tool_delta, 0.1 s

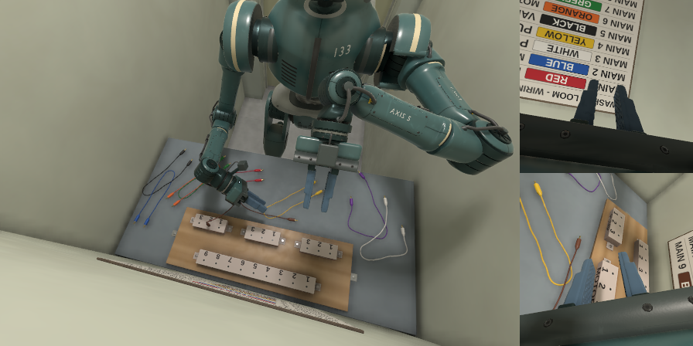R -43 769 251, 77 51 -38, 12 -70 -70, 32. L 77 456 152, -19 57 -80, 97 -1 -24, 22. Base. Camera 906, -6 90 43, 100 6 0

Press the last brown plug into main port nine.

R512497529506502527500 L500500500
